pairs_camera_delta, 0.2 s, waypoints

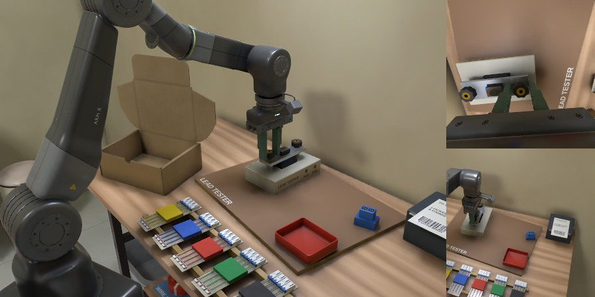R 115 10 1060, 4 90 43, -79 30 -54, 33. Camera 573, -5 -90 -43

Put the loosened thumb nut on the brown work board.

position x=+0 y=+1 z=+0 rotation rx=+1.3 ry=+22.9 rz=+10.9 grip=-14
